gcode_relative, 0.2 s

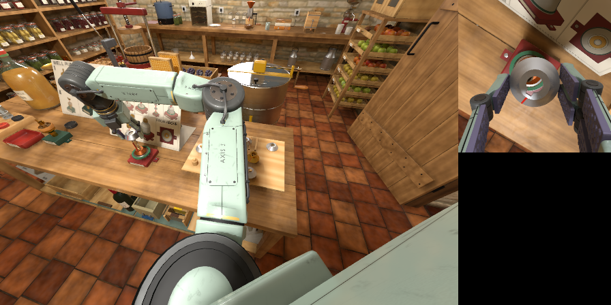R 803 156 156, 30 -3 -95, -7 -100 1, 57. Base. Head -22 48. Camera 229 -29 556, 62 -25 -74, -38 -93 0

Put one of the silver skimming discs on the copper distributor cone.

G91 G1 X4.3 Y6.5 Z-2.8 A-0.2 B0.0 C-0.4 S50.4
